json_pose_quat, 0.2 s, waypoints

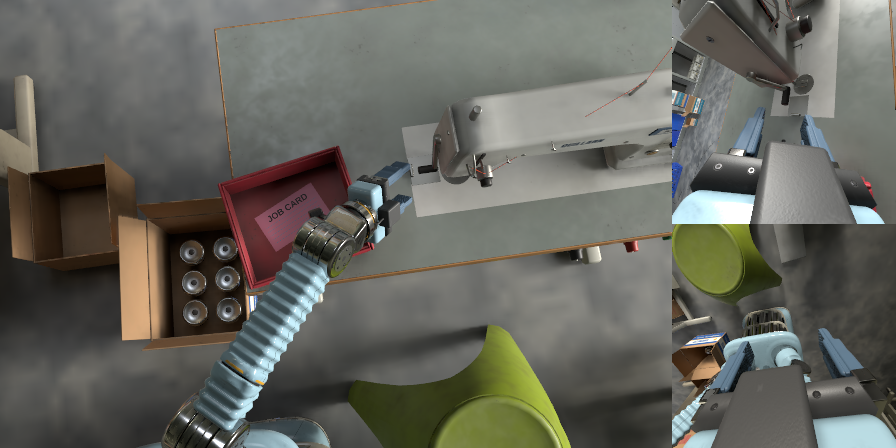R 425 -202 950, 0 0 -100, 0 -100 0, 94. L 452 667 893, 65 48 -58, -1 -77 -64, 53. Camera 305 423 1962, 3 18 -98, 99 -14 0
{"right": {"position": [0.425, -0.202, 0.950], "rotation": [0.001, 1.000, 0.000, 0.000], "gripper": 0.094}, "left": {"position": [0.452, 0.667, 0.893], "rotation": [0.318, -0.882, 0.121, -0.327], "gripper": 0.053}}

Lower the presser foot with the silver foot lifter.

{"right": {"rotation": [0.000, 1.000, 0.000, 0.000]}, "left": {"position": [0.432, 0.646, 0.922], "rotation": [0.321, -0.880, 0.121, -0.328], "gripper": 0.093}}
